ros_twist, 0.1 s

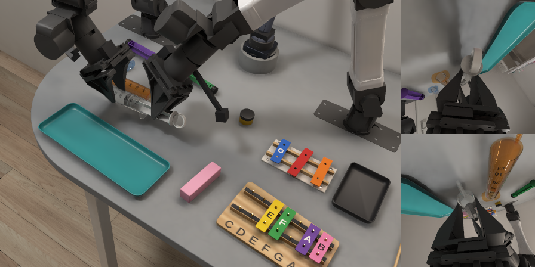R 348 -181 838, -8 63 -77, -100 0 10, 31. L 349 -61 848, 37 -49 -79, 89 -6 46, 19. Camera 865 327 1486, -60 -33 -73, -55 84 7

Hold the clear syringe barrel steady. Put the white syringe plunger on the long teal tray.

right_twist: {linear: {x: 0.008, y: -0.001, z: 0.001}, angular: {x: 0.04, y: -0.34, z: -0.07}}
right_gripper: {position: 0.021}
left_twist: {linear: {x: 0.011, y: 0.009, z: 0.002}, angular: {x: -0.01, y: 1.03, z: 0.09}}
left_gripper: {position: 0.009}
